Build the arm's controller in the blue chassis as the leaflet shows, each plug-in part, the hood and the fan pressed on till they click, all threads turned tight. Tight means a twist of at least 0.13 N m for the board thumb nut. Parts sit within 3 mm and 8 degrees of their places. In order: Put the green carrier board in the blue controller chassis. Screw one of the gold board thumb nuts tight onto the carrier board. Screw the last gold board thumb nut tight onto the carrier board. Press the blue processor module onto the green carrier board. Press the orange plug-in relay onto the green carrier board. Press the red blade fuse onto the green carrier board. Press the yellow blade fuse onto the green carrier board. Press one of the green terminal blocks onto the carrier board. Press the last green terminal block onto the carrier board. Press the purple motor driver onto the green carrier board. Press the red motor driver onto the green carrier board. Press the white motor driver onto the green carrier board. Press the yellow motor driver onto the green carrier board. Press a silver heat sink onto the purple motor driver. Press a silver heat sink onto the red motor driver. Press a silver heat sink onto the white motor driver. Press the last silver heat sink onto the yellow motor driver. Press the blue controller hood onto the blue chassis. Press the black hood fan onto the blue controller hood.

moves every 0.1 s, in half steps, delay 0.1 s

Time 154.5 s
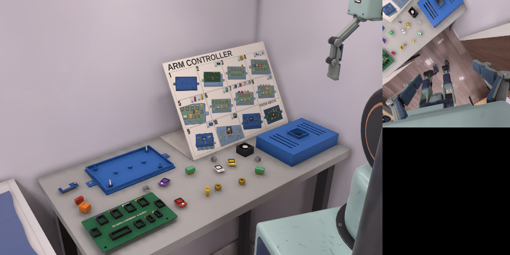C527 R590569440500600499597500525138e565463363

hold
B502500505
B508499518
B516498534
B523497549
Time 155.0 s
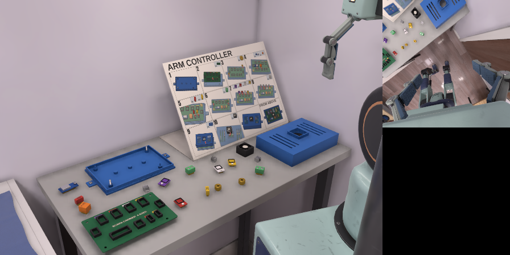C527 R585569444500600499595500530138e564463367

B528497561
B530497566
B531498567
B529498563
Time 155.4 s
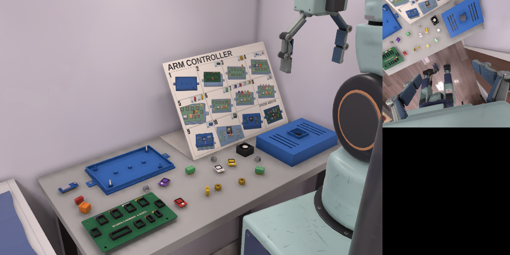C527 R561569458500600499588500548138e555463378

B524498553
B518498539
B511499523
hold
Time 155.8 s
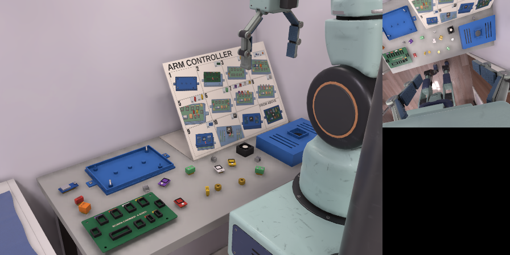C527 R543569465501600499581500559138e548463385

hold
hold
hold
hold
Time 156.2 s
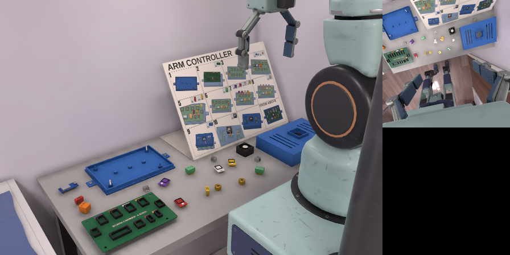C527 R544569464500600499581500559138e548463384

R484514492500510500467
R464530481500520500500
R440548472500530500500
R424560465500540500500
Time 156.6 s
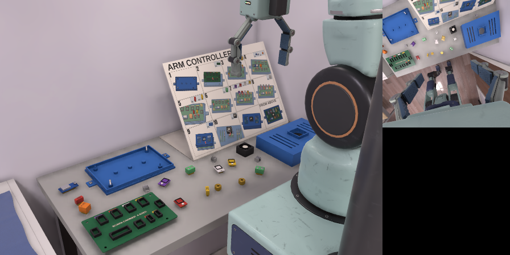C527 R536575461500600499588500547120e546463384

R415568459500546500500
R415568459502548501500
R414570458501548503500
R412570457501550503500
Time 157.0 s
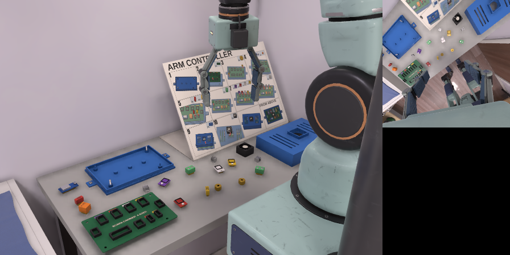C527 R518590451501600500599499513105e539465387

R412570457499550502500
R412570457499548502500
R412572457501548503500
R412572457501550503500
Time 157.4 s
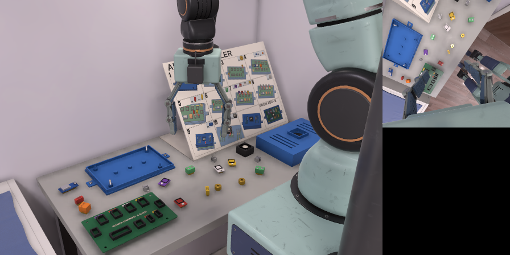C527 R499606442501600500597499476105e525469391

R412570457501550503500
R412570457501548503500
R414570458501548503500
R415568459499548502500
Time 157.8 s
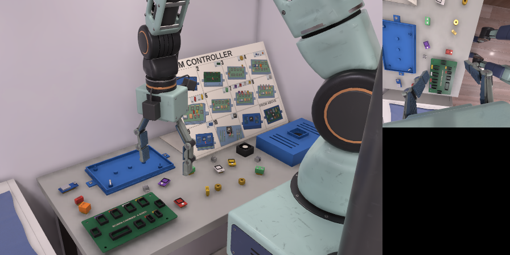C527 R480621432501600500581499442105e507479391

R419564461499544502500
R430558466501538503500
R453546478501526503500
R471540487499516502500
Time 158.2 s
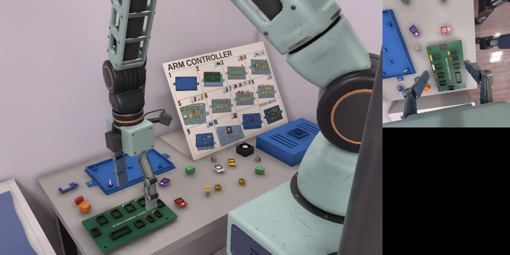C527 R467633425501600500563500422105e495487388

R487526494
R496512498
R502504501
hold
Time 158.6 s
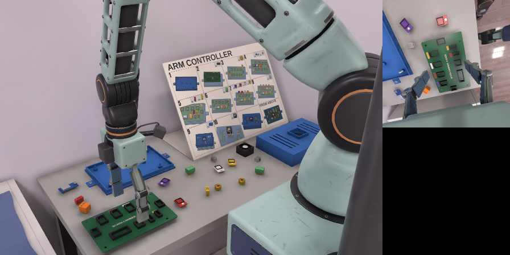C527 R464638424501600500559499419105e490492388

hold
hold
R506512501
R513522500502502501500
R512526499
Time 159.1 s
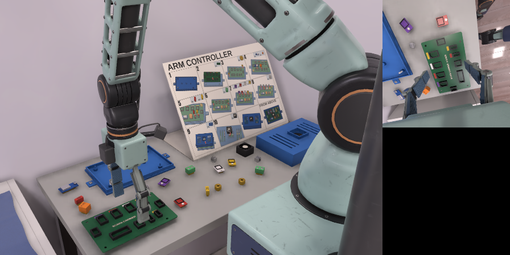C527 R465640424500600500559500419105e490493390

R503520499
R500512500
R500504500
hold
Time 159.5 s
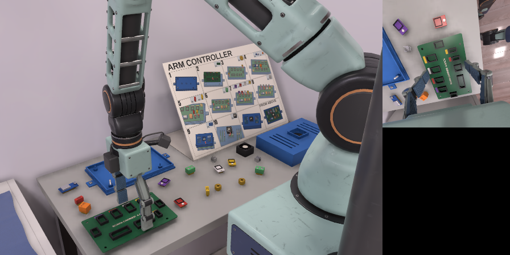C527 R466644424500600501559500419105e489495391

R500500500500500500460
R500500500500500500460
R500500500500500500460
R500500500500500500460
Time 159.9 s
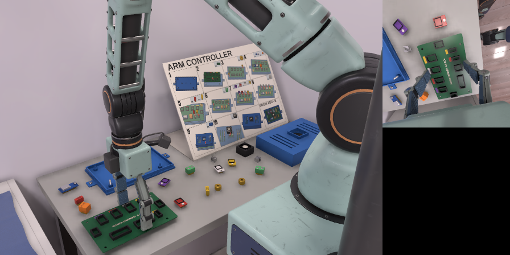C527 R466644424500600501559500419088e489495391

R500500500500500500460
R500500500500500500490
R500500500500500500490
R500500500500500500490
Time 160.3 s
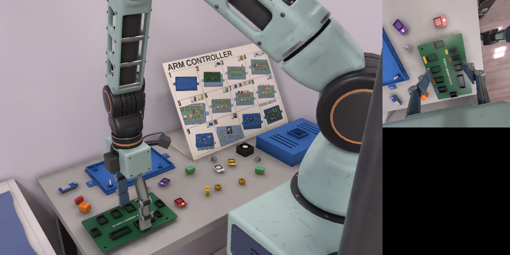C527 R466644424500600501559500419088e489495391

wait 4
R500478500
R499458506
R496450533
R492458565
